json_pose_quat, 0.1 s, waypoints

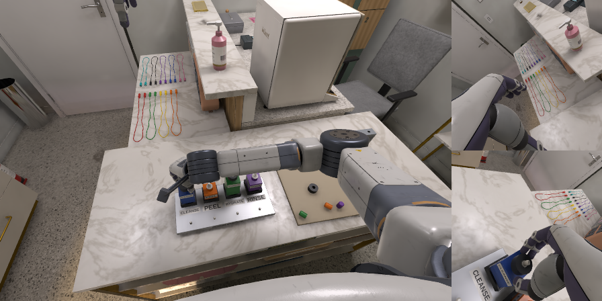R 466 46 120, 0 -1 -100, 85 53 -1, 37, tips 15 20 124, 24 73 125, 7 72 125, -10 43 56, -22 41 51. L 620 79 560, 0 0 -100, -100 0 0, 96, tips 15 12 123, 21 -106 124, 4 -106 125, -13 -107 122, -28 -104 102. Base. Camera 125 -17 688, 62 -13 -77, -20 -98 0
{"right": {"position": [0.466, 0.046, 0.120], "rotation": [0.004, 0.484, 0.875, -0.005], "gripper": 0.037, "thumb": [0.015, 0.020, 0.124], "index": [0.024, 0.073, 0.125], "middle": [0.007, 0.072, 0.125], "ring": [-0.010, 0.043, 0.056], "little": [-0.022, 0.041, 0.051]}, "left": {"position": [0.620, 0.079, 0.560], "rotation": [0.000, -0.707, 0.707, 0.000], "gripper": 0.096, "thumb": [0.015, 0.012, 0.123], "index": [0.021, -0.106, 0.124], "middle": [0.004, -0.106, 0.125], "ring": [-0.013, -0.107, 0.122], "little": [-0.028, -0.104, 0.102]}, "base": [0.000, 0.000, 0.000]}

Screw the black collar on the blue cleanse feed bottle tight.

{"right": {"position": [0.465, 0.049, 0.120], "rotation": [-0.001, 0.274, 0.962, -0.002], "gripper": 0.038, "thumb": [0.014, 0.020, 0.124], "index": [0.024, 0.073, 0.126], "middle": [0.007, 0.073, 0.125], "ring": [-0.010, 0.041, 0.059], "little": [-0.022, 0.040, 0.054]}, "left": {"position": [0.619, 0.080, 0.560]}, "base": [0.000, -0.001, 0.000]}
